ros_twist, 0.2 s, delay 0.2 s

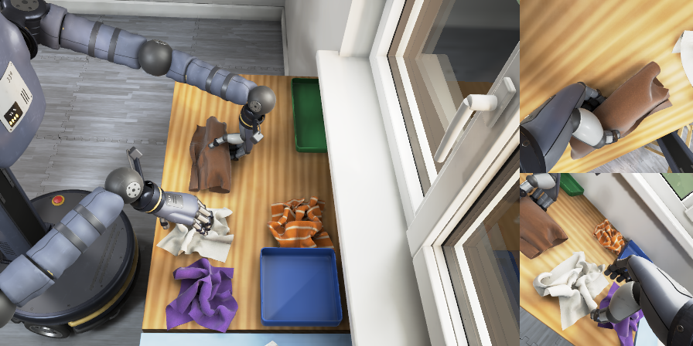R 551 -157 874, 0 0 -100, 95 32 0, 70, tips 15 4 125, 21 89 126, 4 89 125, -12 90 121, -28 91 108. L 578 128 799, -84 -13 -53, -53 -8 85, 40, tips 16 -15 125, 21 -71 125, 4 -69 125, -13 -66 122, -28 -65 109. Base. Camera 755 -698 1846, -4 59 -80, 99 14 5

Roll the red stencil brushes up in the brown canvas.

right_twist: {linear: {x: 0.000, y: 0.000, z: 0.000}, angular: {x: 0.00, y: 0.00, z: 0.00}}
right_gripper: {position: 0.070}
right_thumb: {thumb_x: 0.000, thumb_y: 0.000, thumb_z: 0.000}
right_index: {index_x: 0.000, index_y: 0.000, index_z: 0.000}
right_middle: {middle_x: 0.000, middle_y: 0.000, middle_z: 0.000}
right_ring: {ring_x: 0.000, ring_y: 0.000, ring_z: 0.000}
right_little: {little_x: 0.000, little_y: 0.000, little_z: 0.000}
left_twist: {linear: {x: 0.004, y: 0.001, z: 0.000}, angular: {x: 0.00, y: 0.00, z: 0.00}}
left_gripper: {position: 0.025}
left_thumb: {thumb_x: 0.000, thumb_y: 0.000, thumb_z: 0.000}
left_index: {index_x: 0.000, index_y: 0.000, index_z: 0.000}
left_middle: {middle_x: 0.000, middle_y: 0.000, middle_z: 0.000}
left_ring: {ring_x: 0.000, ring_y: 0.000, ring_z: 0.000}
left_little: {little_x: 0.000, little_y: 0.000, little_z: 0.000}
cmd_vel: {linear: {x: 0.000, y: 0.000}, angular: {z: 0.00}}
